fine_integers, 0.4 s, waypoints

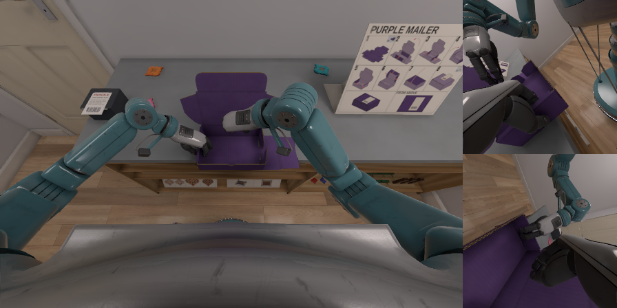R 450 -16 881, 47 -1 -88, 4 100 1, 1, tips 15 37 124, 21 53 125, 4 54 125. L 407 112 793, 0 -4 -100, -1 100 -4, 5, tips 16 -39 123, 21 -58 125, 5 -59 123. Base. Head 0 63. Camera 156 0 1281, 45 0 -89, 0 -100 0
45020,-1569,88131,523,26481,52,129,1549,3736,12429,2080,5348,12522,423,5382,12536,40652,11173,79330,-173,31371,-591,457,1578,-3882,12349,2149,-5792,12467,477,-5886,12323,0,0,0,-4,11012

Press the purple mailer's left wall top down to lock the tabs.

45316,5454,87846,1064,29376,39,0,1551,4252,12434,2077,4851,12437,423,4896,12439,40649,11235,79188,-174,31377,-582,0,1724,-5205,11885,2023,-4896,12096,487,-5415,12124,-2,19,1,-7,11011
